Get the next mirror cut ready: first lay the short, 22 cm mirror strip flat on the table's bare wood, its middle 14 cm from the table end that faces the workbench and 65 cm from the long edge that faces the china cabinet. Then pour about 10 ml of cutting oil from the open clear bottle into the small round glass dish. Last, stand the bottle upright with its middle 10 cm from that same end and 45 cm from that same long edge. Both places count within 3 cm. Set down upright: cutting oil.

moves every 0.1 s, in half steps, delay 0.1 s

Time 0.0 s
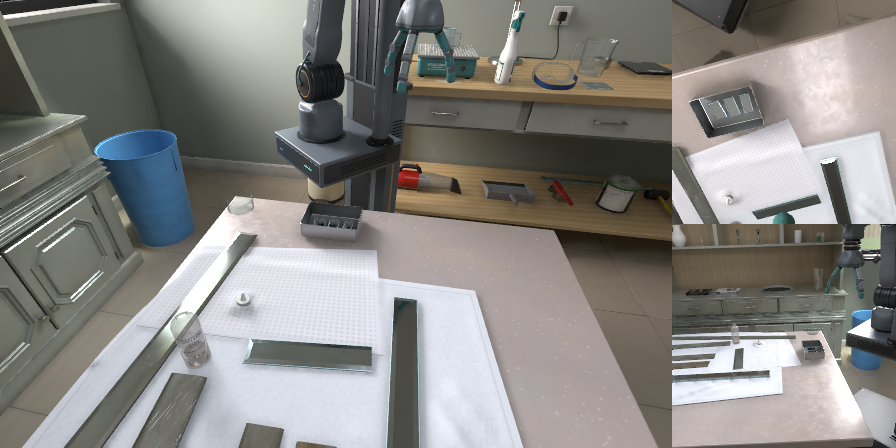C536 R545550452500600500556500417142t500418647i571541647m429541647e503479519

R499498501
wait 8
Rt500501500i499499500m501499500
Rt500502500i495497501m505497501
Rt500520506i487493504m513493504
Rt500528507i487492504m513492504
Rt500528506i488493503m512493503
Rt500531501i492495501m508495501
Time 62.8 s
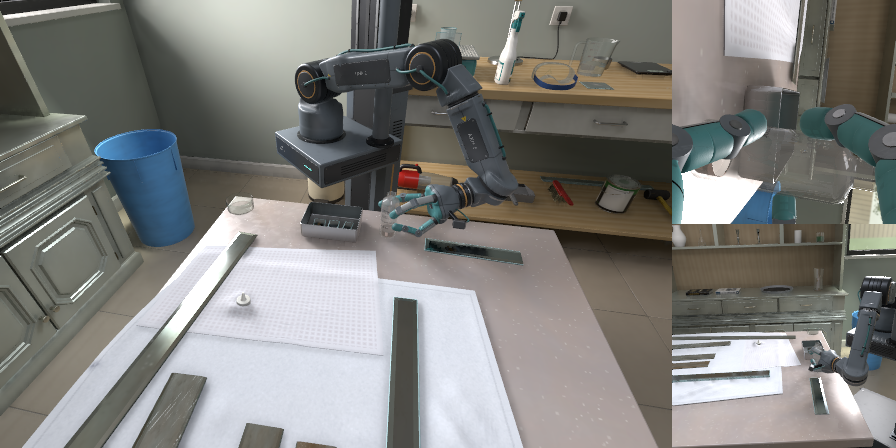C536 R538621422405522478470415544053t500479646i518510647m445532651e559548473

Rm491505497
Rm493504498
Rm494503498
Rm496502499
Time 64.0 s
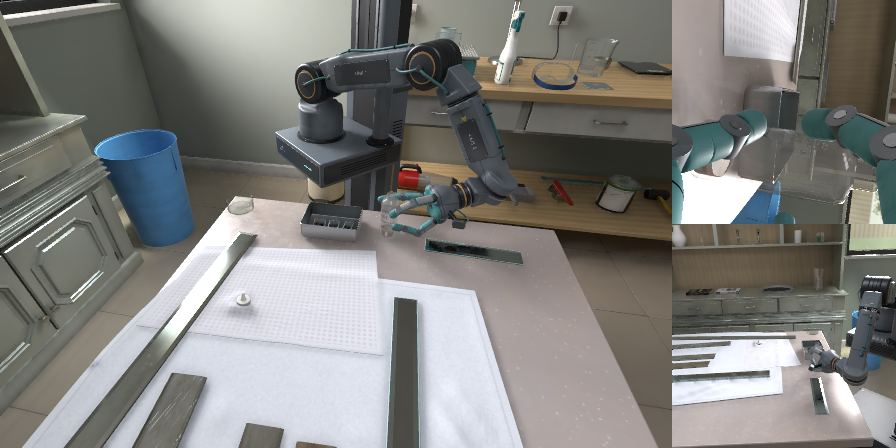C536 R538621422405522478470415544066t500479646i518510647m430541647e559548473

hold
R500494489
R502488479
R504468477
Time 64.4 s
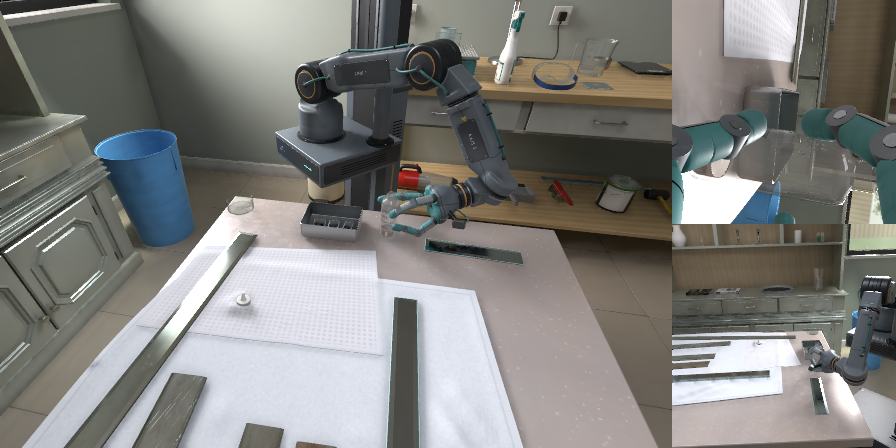C536 R538621422405522478470415544066t500479646i518510647m430541647e559548472

R503446486
R500420494
R499402499
R499390501
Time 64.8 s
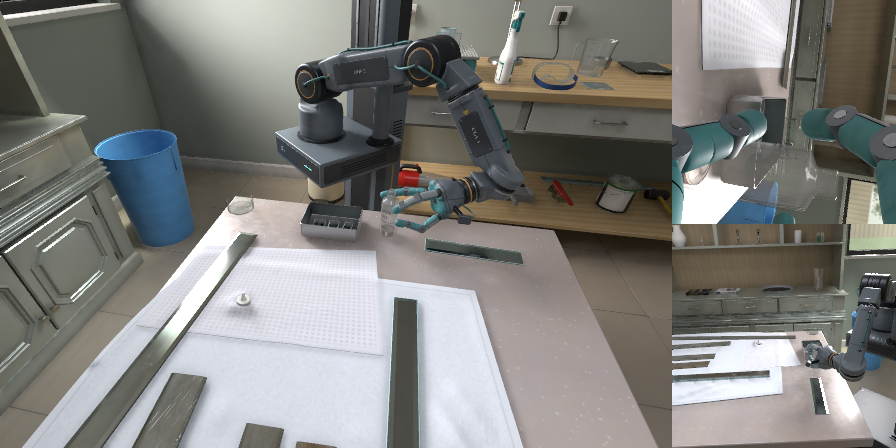C536 R539614419405522477470415544066t500479646i518510647m430541647e557545473

R499386501
R499390501
R499400501
R499416501
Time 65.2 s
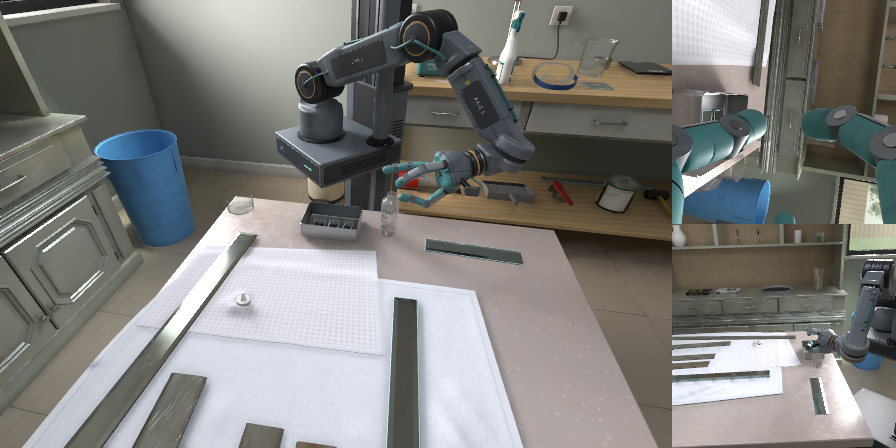C536 R539596419405523477469415544066t500479646i518510647m430541647e554533476

R499432501499500501500
R497456503
R497476500
hold
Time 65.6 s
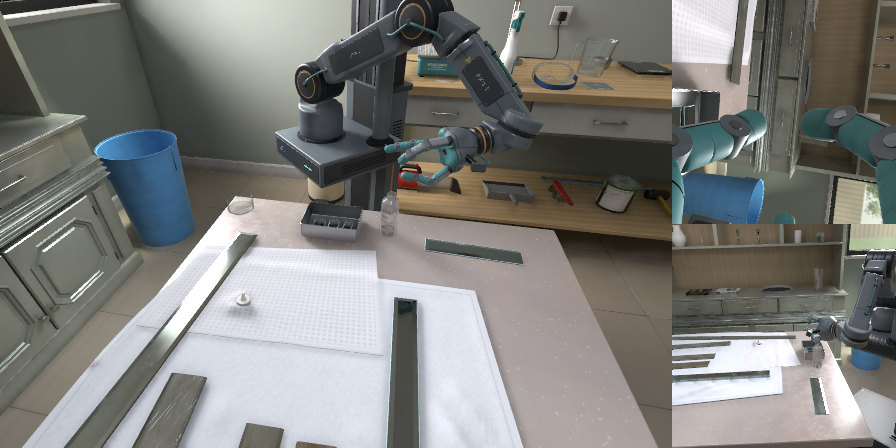C536 R539584419405522477470415544066t500479646i518510647m430541647e551525479

hold
hold
hold
R497482500t500472501i524514500m526485501
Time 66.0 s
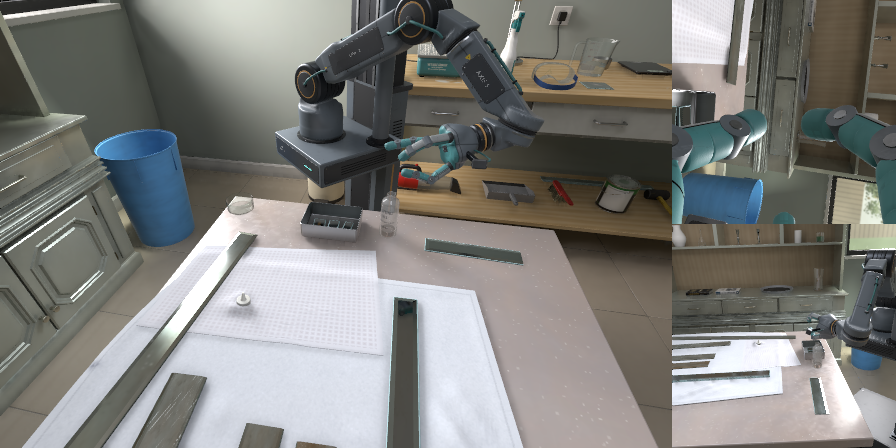C536 R539584419405522477470415544066t500479646i518510647m430541647e551525479

R497464497t500462501i534520500m518490500
R499446493t500453500i540523500m503499499
R500438492t500463499i535520499m482510498
R499436493t500478499i523513498
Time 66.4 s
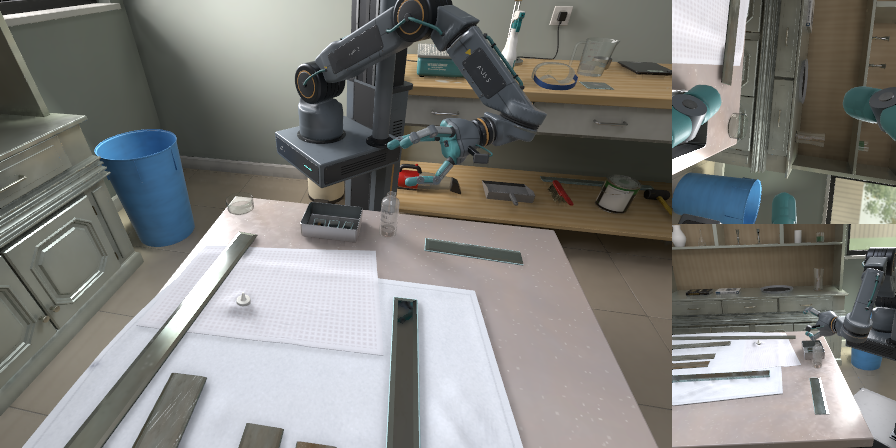C536 R539578418405522477470415544112t500435648i554531648m443533648e550523480

R499438493
R499446493t500494499m497502500
R499456496
R500470497t500499500
